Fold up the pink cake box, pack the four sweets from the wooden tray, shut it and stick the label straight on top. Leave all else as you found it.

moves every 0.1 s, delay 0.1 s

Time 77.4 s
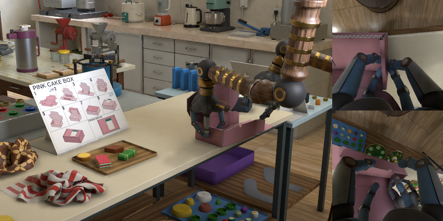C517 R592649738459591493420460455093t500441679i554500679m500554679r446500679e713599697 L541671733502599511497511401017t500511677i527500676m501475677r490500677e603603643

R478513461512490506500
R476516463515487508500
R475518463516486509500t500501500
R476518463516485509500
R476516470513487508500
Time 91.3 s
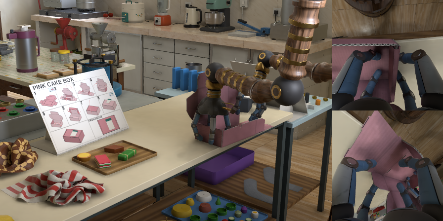C517 R591667783462585464433448447092t500444679i555500679m500555679r443500679e686603728 L546677734495600496499496400059t500540679i539500679m500461679r461500679e601602647

R500494474485517497500
R492493473483519497500 Lm503490503
R486492473481521496500r503501500
R479491475481520496500r503501500
R472493477483517496500r504502500
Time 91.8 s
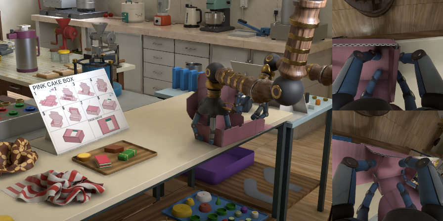C517 R589664770453577456419443486092t500444679i555500679m500555679r442499679e690604724 L546677734495600496499496400060t500540679i539500679m500460679r461500679e601602647

R485495492488513496500
R515495516494508498500r503502500 Li510490504m502490503
R539497531498505499500
R548499530500505497500r500501500
R548501518500507496500r499499500
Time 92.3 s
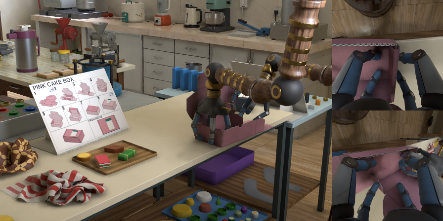C517 R589661771448572454416448515092t500444679i555500679m500555679r446501679e691604723 L546677734495600496499496400060t500540679i540500679m501460679r461500679e601602647

R545502503499510494500r498499500 Lm502490502
R530503489499510494500
R506503479499508495500
R488503479499505497500
R479502486498503498500 Li511491504m502493503
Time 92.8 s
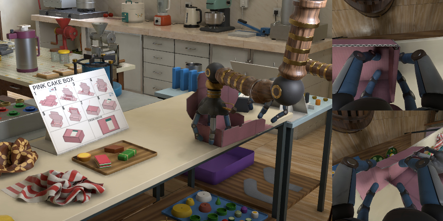C517 R606662770448576462415457531092t500444679i555500679m500555679r444500679e702603712 L546677734495600496499496400062t500540679i539499679m500458679r461500679e601602648

R476500498
R478500509498501500500 Li512491504m501494503
R481500514497501501500 Lm501494503
R480499514497500502500 Lm501494503
R478499508499497503500
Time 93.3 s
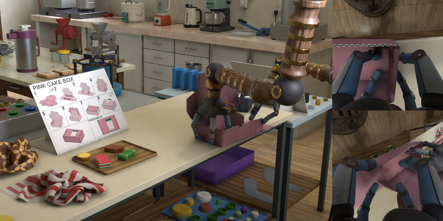C517 R595662771447575460416459535092t500444679i555500679m500555679r444500679e696603718 L546677734495600496499496400061t500540679i539500679m501459679r461500679e601602647

R475500497502492505500 Lm500494503
R474501487504490506500 Lm500495503
R475502479506490504500t500502500
R476502475506492502500
R476502474505495500500 Li512490503
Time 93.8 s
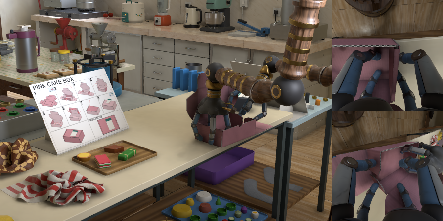C517 R582662769448573455415452521092t500444679i555500679m500555679r444500679e689603724 L546677734495600496499496400060t500540679i539501679m501460679r461500679e601602647

R476502475504497499500 Lm499495502
R478501477503499499500r501501500
R484500484502501499500
R492500492
R503500502 Li511494504
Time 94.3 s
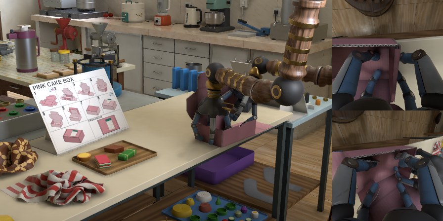C517 R571663757452577458413452513090t500445679i555500679m500555679r444499679e688603724 L546677735495600496499496400060t500540679i541497678m501460679r461500679e602602647

R514499511499500502500 Li510496504
R525498522499500503500t500499500r500501500 Li510497505m498494503
R535497531499500504500 Li509498505
R541497534501501505500t500506500i494500500m500494500r506500500
R542498530503502506500t500512500i489500500m500489500r511500500 Li509499505
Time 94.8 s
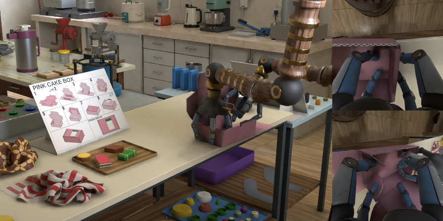C517 R580662766449574457415449513091t500445679i555500679m500555679r445500679e690604723 L546677735495600496499496400060t500540679i541496678m500461679r461500679e601602647

R539500518506504508500t500505500i496500500m500496500r504500500 Li510500504
R535503502511508509500t500508498i488500497m500488497r512500497 Li510501504
R532506492515512509500t500503500i498500500m500498500r502500500e542491445 Lm499492502
R531506489517513510500t500503499i497500499m500497499r503500499 Li510502505
R531506488517513511500t500508498i489500497m500489497r511500497
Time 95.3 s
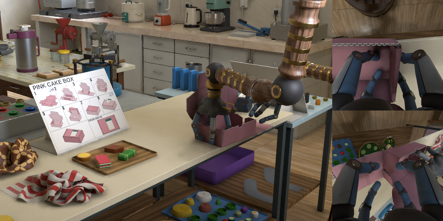C517 R601663774434571476425435513067t500457678i543500678m500543678r457500678e706602705 L546677735495600496499496400059t500540679i540497679m500461679r461500679e601602648

R529506489516512510500t500499500i501500500m500501500r499500500 Li510504505
R524505491513510509500t500505499i493500498m500493498r507500498e531480460
R517504494509508506500t500496502i504500503m500504503r496500503e522485474 Li510505505
R508502497505504503500 Li510506505
Ri504500502m500504502r496500502 Li510507505
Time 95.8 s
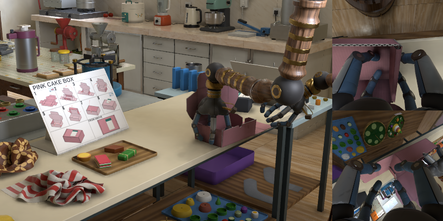C517 R615666770421561509440420507061t500459678i540500678m500540678r460500678e724591681 L546677735495600496499496400060t500540679i540496679m499460679r461500679e601602648

R499501499t500499500 Lm500493503
Li510508505
hold
Li510508504m500493502
Li510508504m501493502
Li510509504
hold
Li510510504
R498497501502498498500
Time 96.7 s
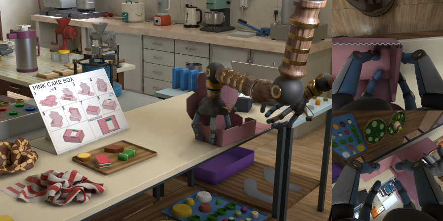C517 R615666770421560509440420507066t500457679i543500679m500543679r457500679e724591681 L546677735495600496500496400060t500540679i540498679m500460679r461500679e601602648

R494493506506492495500 Li510510504
R490488509510486492500
R488485510514483490500 Li510511504
R488483510516481489500
R487482510516481489500 Li510511504
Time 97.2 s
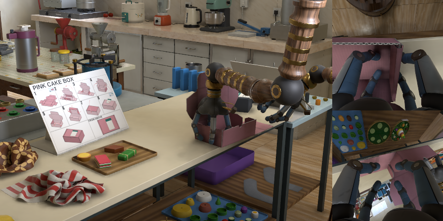C517 R612661773426567504433428484066t500457679i543500679m500543679r457500679e723594688 L546677735495600497500497400061t500540679i540499679m500460679r461500679e601602648

R487482509516481489500
R488482509516481489500 Li510511504m501494502
R487482509516481489500
R486483508515481489500
R479485504513485491500 Lt500499500i510512503m500495501
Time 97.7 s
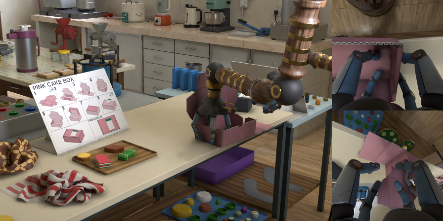C517 R606652779441580503435454439066t500457679i543500679m500543679r457500679e718599701 L546677735495600497500497400061t500540679i540499679m500459679r461500679e601602648

R466491495508491494500
R463496493
R474499500 Li509512504
R484500508500500500500 Lm500495502
R488500510
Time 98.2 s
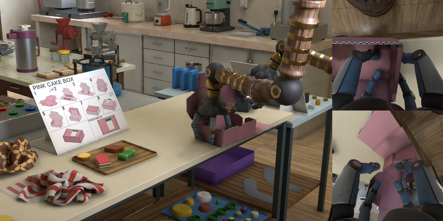C517 R591648780448585505442469425066t500457679i543500679m500543679r457500679e708602711 L546677735495600497500497400061t500540679i541499678m500460679r461500679e601602648

R488499511
R488499512 Lm500496502
R488499512 Lt500499500
R489500511
R491499509 Li508512504
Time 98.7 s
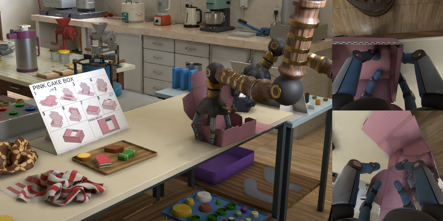C517 R584648786448585504442469425066t500457679i543500679m500543679r458500679e700603717 L546677735495600497500497400061t500540679i541500678m500460679r460500679e601602648

R495499504
R504499498r497499501 Li508513505
R517500491
R527500486r496499501
R530500484 Li508513504
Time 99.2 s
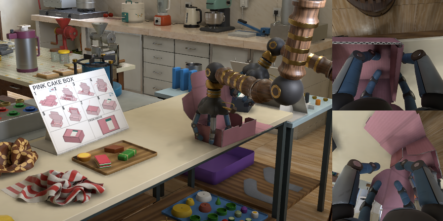C517 R585648787448585505442469425066t500457679i543500679m500543679r458500679e700603717 L546677735496600497500497400061t500540679i540500679m500459679r460500679e601602648

R529501484499501500500r499500500 Lt500498499m500497501
R527502485498502501500r501500500
R524506487495506504500 Lm500498501
R520511489490512507500 Li509513503
R517515490486517509500
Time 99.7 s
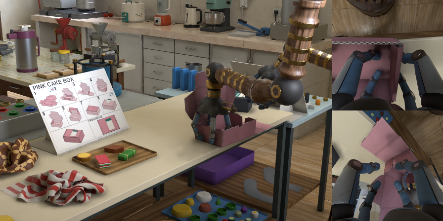C517 R601649780446584504439464429066t500457679i543500679m500543679r456500679e715600706 L546677735496600497500497400061t500540679i540500679m500459679r460500679e601602648

R515517490484519511500e513492474
R514518490483519512500e511491472 Lm500498501
R514518490483520512500
R514518489484520511500
R514518489484520511500 Lm500499500
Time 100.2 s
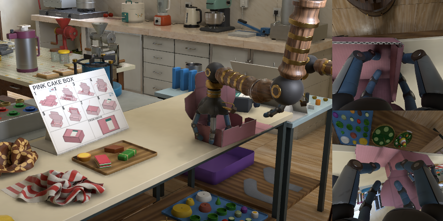C517 R609658775431572502431435468066t500457679i543500679m500543679r457499679e722596692 L546677736496600497500497400061t500540679i540500679m500459679r460500679e601602648

R512519491485519511500
R508522492489516510500
R503526494493512507500
R499530496498508504500 Lt500497499
R497525498500505502500
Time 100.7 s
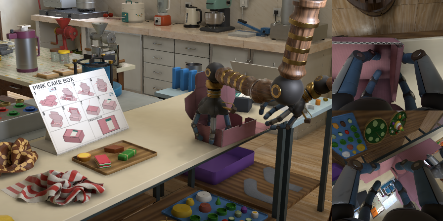C517 R614672771420559511442419509066t500457679i543500679m500543679r457500679e723592682 L546677735496600497500497400061t500540679i540500679m500459679r460500679e601602648

R498513499500503501500 Lm500500501
hold
hold
R500499498 Lm499500500
hold
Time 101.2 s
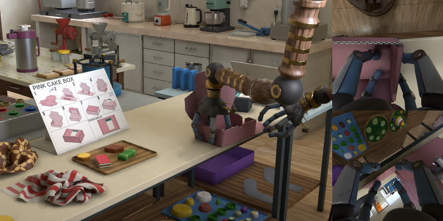C517 R613677771419557515444418511066t500457679i543500679m500543679r457500679e723592683 L546677736496600497500497400061t500540679i540500679m500460679r460500679e601602648

hold
Lm499501500
Li508513503
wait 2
R500499499501499500500 Li508512503
R498499500
R489500504
R480500509501500500500 Lt500497498m499502499
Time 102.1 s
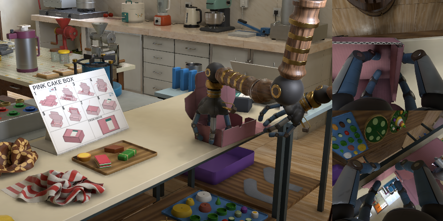C517 R613677771419557514443418510066t500457679i543500679m500543679r457499679e723592683 L546677736495600497500497400061t500540679i540500679m500459679r460500679e601602648

R479497510501499500500
R482493508502498499500
R489485502504496499500e496502501 Lt500497499m500501500
R495477497506493498500 Lt500498500i500504501m500503500r504500499
R497476493507486496500 Lt500496499i494501499m501507498r508500497
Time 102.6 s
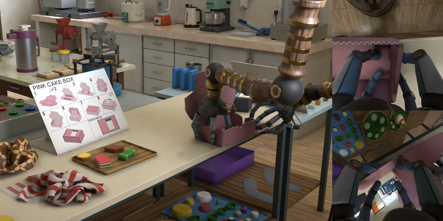C517 R604674775419557513443418505066t500457679i543500679m500543679r457499679e718595688 L546677736496600497500496400059t500540678i540500678m499461678r460500679e601602648

R495479491508480494500 Lt500493498i489501497m501510497r512500496
R493483490509476492500t500502500 Lt500495498i491501498m501507497r509500497
R493486488510475490500 Lt500497499i496501500m500503500r505499499
R491488487510475488500t500504499 Lt500499500i502501502m499498502r502499500
R490489484511476487500t500505499 Lt500500501i506501504m499495503r500499500
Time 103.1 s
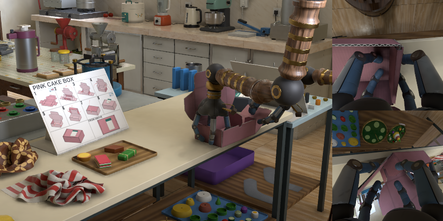C517 R601664769426567495438428469069t500454680i543500679m500543679r457500679e720597695 L546678735494600496500496400046t500536677i530499674m501470674r467501677e601602647

R487489481512477486500t500505499 Lt500501501i508500505m498494504r499499501
R483489478512479484500t500505499 Li509500505m498493504r498499501
R479492476511483480500t500505498 Li508501504m498494504r499499501
R478495477511488478500t500504498 Li506501503m499494503
R486497486507494485500 Li507501504r499499500
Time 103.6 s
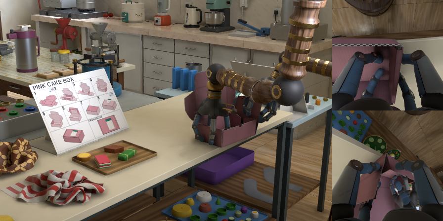C517 R594659759453587486441458432066t500457679i543500679m500543679r457499679e712601708 L546678735494600496500496400047t500537678i530499675m501470675r466501678e602602647

R495497495
R503491503500502499500 Lr499499500
R507480510499504499500t500501500
R511468518499507498500 Lt500501500
R513461524498510497500t500499500
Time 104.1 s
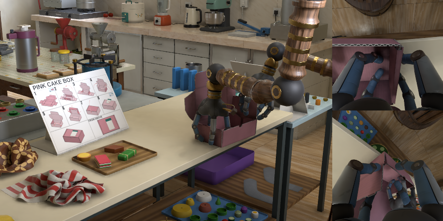C517 R594653759467594491436470429064t500459678i543500679m500543679r457500679e705603713 L546678735494600496500496400047t500537678i529499674m501470675r464500678e602602647

R514465529497513497500
R515475535495516497500 Lt500502500i509500504m499491503r497500500
R517492543493521496500
R520508550491524496500t500499501 Lt500502501i511501505m499489505r496500501
R523517550489523497500 Li513501506m499488506
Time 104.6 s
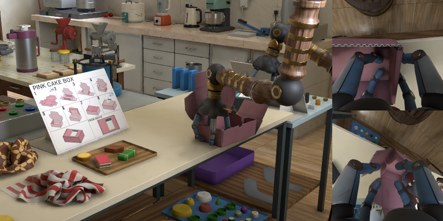C517 R601640776469595493418470452065t500458678i543500679m500543679r457500679e699603717 L546678734494600496500496400050t500539678i530499674m501470675r463500678e602602647

R526521546487522499500 Li515502507m499486506
R530526540485519501500 Li517502507m499484506
R532530534484516503500 Li519502507m498482507
R524535523485511506500 Li521502507m498481507
R511539510487506509500 Li522502508m498480507
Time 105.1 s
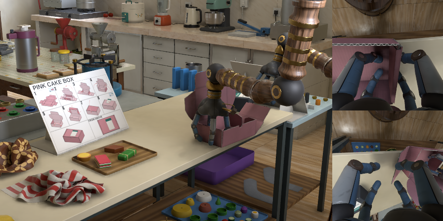C517 R616653800465591479407463495066t500457679i543500679m500543679r457500679e691604725 L546678734494600496500496400053t500540679i531499675m501468676r460500679e602602647

R498538499489502510500 Li522502507m498480506
R489533489490499510500 Li522502507m498480506
R480519480491499510500 Li522502507m498481506
R473505474493499509500
R472493472494499506500 Li520501506
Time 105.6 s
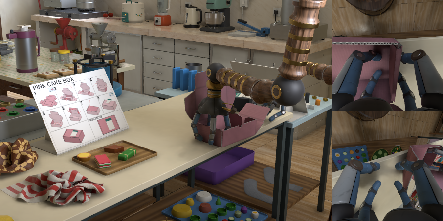C517 R613670798448576461416447510066t500457679i543500679m500543679r457500679e689603730 L546677735494600497500496400060t500540679i538500678m500460678r460500679e602602647

R473484472496499504500 Li520501505m498485504
R473481474 Li519501505
R475482475501501499500 Lm498488504
R477485476505501495500 Li516501505m498490503
R479487479508501493500 Lm499492503
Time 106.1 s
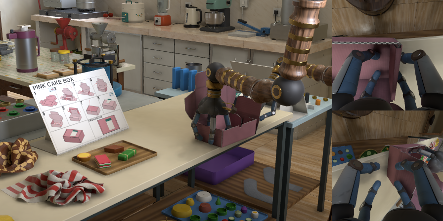C517 R598663783444571456419443512066t500457679i543500679m500543679r457500679e691604725 L546677735494600497499497400065t500540679i543500679m500455680r460500679e602602647

R483490483507501493500 Li514501505m499493503
R486492486506501494500 Lm499494503
R486496486505501496500 Li513501505m499495502
R485500484504500496500i503503501 Lm499496502
R484505483507501492500m501502501 Li512500505m500497502
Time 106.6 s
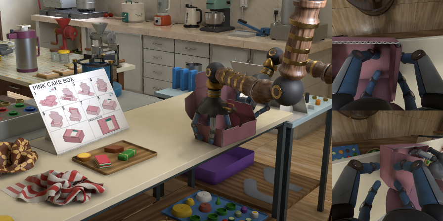C517 R590659775453582467412452507065t500457679i539497677m499541678r457500679e693604721 L546677735495600497499497400065t500540679i543501679m499455680r460500679e602602647

R484507483511502489500i508505503 Lm500498502
R487509486515502485500i509505504 Li512500504m501499501
R492511491517503482500i508503504 Li511499504
R495512494518503482500i506500503 Lm501500501
R496514497517503483500 Li510499504m501502500
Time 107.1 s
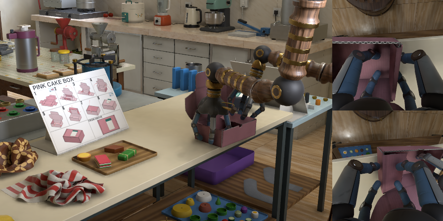C517 R583664768476597491403476502066t500457679i545503680m500543679r457500679e689604722 L546677735495600497499497400065t500540679i542501680m499455680r460500679e601602647

R498517500513502487500i502498501
R499518502508501492500t500504499i495497499m500496499r504500499 Li509499504m501504500
R501512502t500506500i490497499m500494500r506500500 Li508499503m501504499
R501503504500500499500i494497498 Lm502505499
R501500504498500500500t500505500m500495500r505500500 Lm502506499
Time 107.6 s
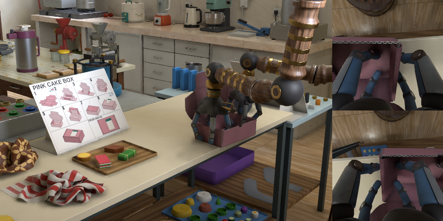C517 R583671769493599507400493501060t500460679i545502681m500540679r460500679e684603724 L546677735495600497499497400065t500540679i542501680m499456680r460500679e601602647

R501499504t500505500i498498498m500494500r506500500 Li507499503m502506499
R502499504498500500500t500505500m500499500r506500500
R502499503498500500500t500505500r506500500
R502499503498499501500t500505500m498500499r506500500 Li507499504
R502499503498499501500t500505500r506500500 L500510496t500497500i502500503m501503500r502500500
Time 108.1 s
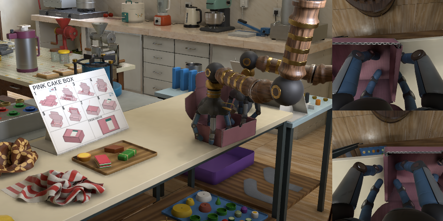C517 R583671771492600503400492501049t500469679i542501679m502538680r469500679e683603725 L546677735496600496499496400059t500540679i541500678m500461679r460500679e601602648

R501499503498500500500t500505500i499499500r506500500 L498503495502500501500t500497499i499500500m500502499r503500499
R499499503499500500500t500505500r506500500 L495495494506500500500t500493497i492501498m500508497r509500497
R499499502499500501500t500505500r506500500 L493488495507501499500t500499500i496502500m499500500r501500500
R499499501t500503498i495500498m499494498r506501497 L494483496507501498500t500499501m500500501r501500501
R499500501499500501500t500509495i484500494m499484494r514501492 L497488498505501498500t500498501i497500501m500501502r502500501
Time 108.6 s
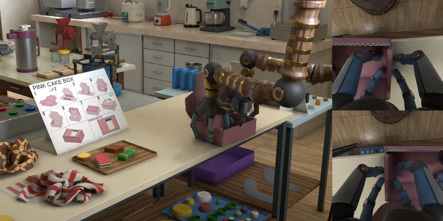C517 R583670773491600500400491501043t500475680i543500679m501538679r475499680e683603726 L544675734498600503499503400049t500535678i537500678m500467677r466500677e603603644

R499500502499500501500t500512493i479500492m499479491r518501489 L499494500503500499500t500496500i495500500m500503501
Ri484499494r515501492 L498497502502500499500t500495500i495500500m500504500r505500500
R500500500500500501500i491498497m498488495r511503494 L498498501t500495500i495500500m500505500r504500500
Ri493496498m496489496 Lt500495500i495500500m500505500r504500500
Rm495490496r510504495 Lt500495500i495500500m500505500r505500500
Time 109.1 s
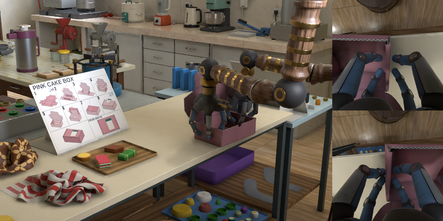C517 R582670773490599499401490501027t500481676i531503675m503528676r483497675e682603726 L543671734501600509498509400042t500530679i532500679m500469679r469500679e603603643

Rt500507497i493495498 Lt500495500i495500500m500505500
Rt500507496r510505495 Lt500495500i495500500m500505500r505500500
Ri493494497 Lt500495500i494500500m500505500r505500500
Rm494490495 Lt500495500i494500500m500505500r505500500
L500499500t500495500i494500500m500506500r505500500
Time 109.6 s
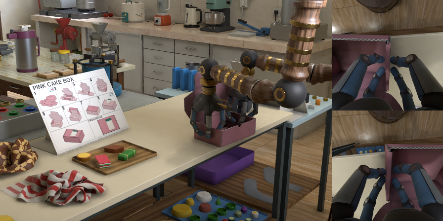C517 R582670773489599498401489501027t500481676i531502676m503528676r483497676e682603726 L543671734501600509498509400027t500523679i525500679m500476679r475500679e603603643

Ri494492497r510506494 L500499500501500499500t500501500i494500500m500506500r505500500
R501500499 L499498501i494500500m500506500r505500500
Lt500501499i494500499m500506499r505500499
Rt500509495i491491496m493488494r513506493 Li493500499m499501499r500499499
Rt500511494i489491494m493485492r515506491 Lt500494498i492500496m499508496r508499496
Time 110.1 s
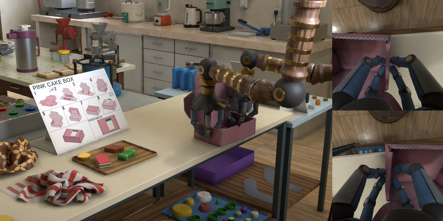C517 R582671773489599498401489501027t500481676i530502676m503528676r483497676e683603726 L542671735502599510498510401020t500523679i517500680m501483680r481501680e603603643

Rt500513493i486491493m493483491r517507490 Lt500487494i484500490m499517490r518499490
Ri486490493 Lt500482490i476501483m500526483r527499483
Rt500512493i487490494 Lt500483490m499524484r526498484
Li478503485m497523485r521495487
Rm492483491
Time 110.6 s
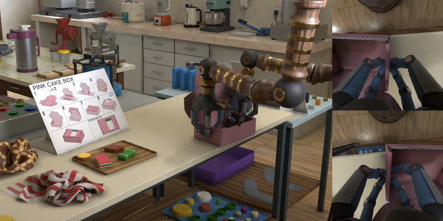C517 R582671773489599498401489501025t500482676i530502675m502527676r484497676e683603726 L542671734502599510498510401012t500518677i513498677m502487677r487504676e603603643

Li478504485r519493488
Ri487489493r517508489
Rt500510495i491488496m492487494r514508492
Rt500508495i494488497m492490495r512509493 Li478505485r519492488
Rt500510494i491488496m492487493r514509492
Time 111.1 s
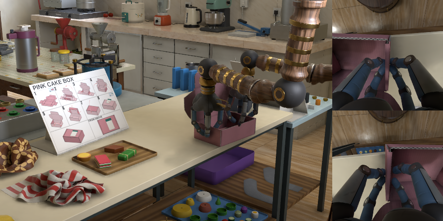C517 R583671773489599498401489502026t500482676i530501675m502527676r483497676e683603726 L542671734502599510498510401012t500518677i513498677m502487677r487504676e603603643

Rt500512493i489488495m491485492r517509490
Rt500513492i488487494m491484491r518509489 Li478506485m496523485r519490488
Rt500518488i481488489m491477486r525509483
Rt500519488i479488488m492476485r526509482
Ri480488489
Ri482491490m494479487r525508482 Li478507484r518489488
